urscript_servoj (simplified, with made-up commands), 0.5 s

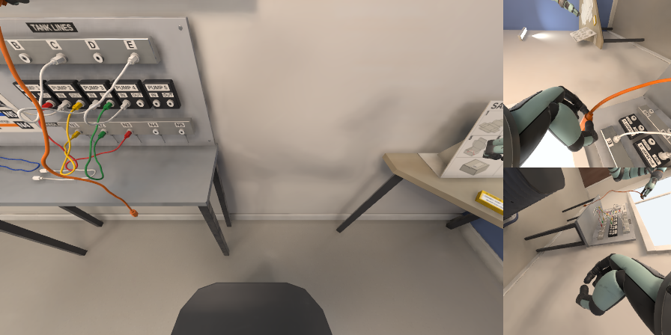R joints -3 76 54 113 150 -114 -23, 345 -442 1148, 45 -12 -88, 26 97 0, 0, tips 15 31 91, 16 48 92, 6 37 63. L joints 76 72 6 108 140 -130 9, 426 294 1343, 69 18 -70, -25 97 0, 4, tips 12 -27 90, 15 -48 93, 6 -38 52. Torso joints 247. Base. Head 0 43. Camera 137 -5 1369, 64 0 -77, 0 -100 0
right: servoj([-0.0532, 1.3199, 0.9385, 1.9734, 2.6235, -1.9958, -0.4021])
right: rq_move(255)
right: set_thumb([0.015, 0.031, 0.091])
right: set_index([0.016, 0.048, 0.092])
right: set_middle([0.006, 0.037, 0.063])
left: servoj([1.3339, 1.2562, 0.1124, 1.8788, 2.4472, -2.2705, 0.1581])
left: rq_move(244)
left: set_thumb([0.012, -0.027, 0.090])
left: set_index([0.015, -0.048, 0.093])
left: set_middle([0.006, -0.038, 0.052])
set_torso([0.247])
set_base([0.000, 0.000, 0.0000])
set_head([0.0000, 0.7494])

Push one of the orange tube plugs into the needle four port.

right: servoj([-0.0524, 1.3221, 0.9376, 1.9775, 2.6219, -1.9929, -0.3989])
right: set_middle([0.005, 0.037, 0.062])
left: servoj([1.3283, 1.2572, 0.1181, 1.8766, 2.4491, -2.2713, 0.1548])
left: rq_move(255)
left: set_thumb([0.013, -0.033, 0.087])
left: set_index([0.016, -0.041, 0.089])
left: set_middle([0.006, -0.038, 0.053])
set_base([0.000, -0.029, 0.0003])
